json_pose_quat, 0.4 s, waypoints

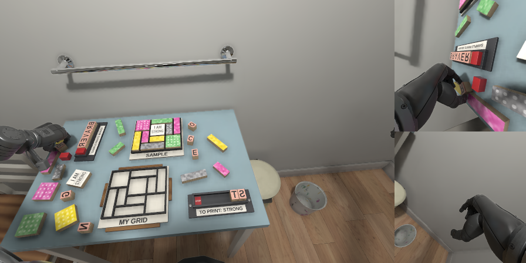R 611 -488 116, 36 -15 -92, 83 51 24, 34, tips 15 13 125, 15 80 125, 6 43 74, -10 40 66, -22 39 60. L 379 649 29, 13 47 -87, -96 28 1, 17, tips 13 -23 124, 15 -68 126, 7 -44 74, -10 -40 66, -21 -39 59. Base. Camera 101 21 589, 63 19 -75, 27 -96 -2
{"right": {"position": [0.611, -0.488, 0.116], "rotation": [0.196, 0.495, 0.846, 0.028], "gripper": 0.034, "thumb": [0.015, 0.013, 0.125], "index": [0.015, 0.080, 0.125], "middle": [0.006, 0.043, 0.074], "ring": [-0.010, 0.040, 0.066], "little": [-0.022, 0.039, 0.060]}, "left": {"position": [0.379, 0.649, 0.029], "rotation": [0.200, -0.578, 0.776, 0.154], "gripper": 0.017, "thumb": [0.013, -0.023, 0.124], "index": [0.015, -0.068, 0.126], "middle": [0.007, -0.044, 0.074], "ring": [-0.010, -0.040, 0.066], "little": [-0.021, -0.039, 0.059]}, "base": [0.000, 0.000, 0.000]}

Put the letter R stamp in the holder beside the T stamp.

{"right": {"position": [0.611, -0.487, 0.116], "rotation": [0.195, 0.495, 0.846, 0.028], "middle": [0.006, 0.044, 0.075], "little": [-0.021, 0.039, 0.060]}, "left": {"position": [0.381, 0.649, 0.031], "rotation": [0.201, -0.578, 0.776, 0.151], "gripper": 0.001, "thumb": [0.015, -0.028, 0.123], "index": [0.015, -0.063, 0.125], "middle": [0.007, -0.044, 0.069], "ring": [-0.010, -0.041, 0.062], "little": [-0.021, -0.040, 0.057]}}
